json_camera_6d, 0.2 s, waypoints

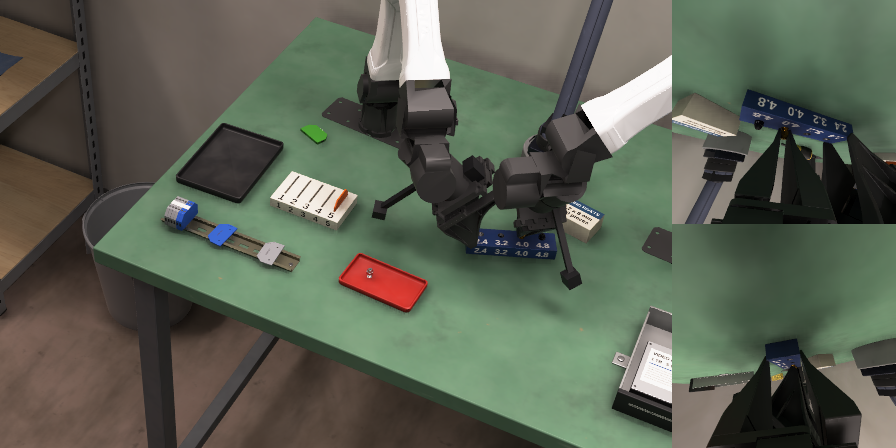R 207 15 1744, 66 57 49, 3 -67 74, 40. L 292 13 1741, -19 14 97, -97 10 -20, 9. Camera 1204, 6 -73 -68
{"right": {"position": [0.207, 0.015, 1.744], "rotation": [-0.748, 0.473, 0.466, 0.034, -0.674, 0.738], "gripper": 0.040}, "left": {"position": [0.292, 0.013, 1.741], "rotation": [0.123, 0.985, -0.122, -0.974, 0.096, -0.204], "gripper": 0.009}}

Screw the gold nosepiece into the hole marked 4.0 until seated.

{"right": {"position": [0.207, 0.015, 1.744], "rotation": [-0.747, 0.474, 0.467, 0.035, -0.673, 0.739], "gripper": 0.030}, "left": {"position": [0.291, 0.012, 1.741], "rotation": [-0.001, 0.991, -0.134, -0.997, -0.012, -0.080], "gripper": 0.024}}
